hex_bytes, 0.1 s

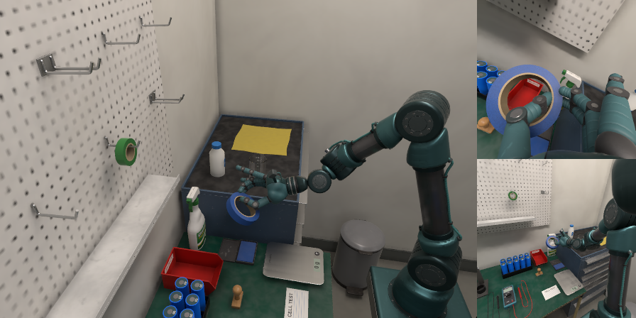R 17 700 851, -96 28 6, -6 -39 92, 8, tips 0 -15 143, 35 88 141, 12 12 145, -12 12 145, -35 78 145. Camera 1779, 0 55 84, 100 0 0

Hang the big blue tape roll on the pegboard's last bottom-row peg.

90D8A07FE7818C8810FFF800800800800800800800800800800800800800800800
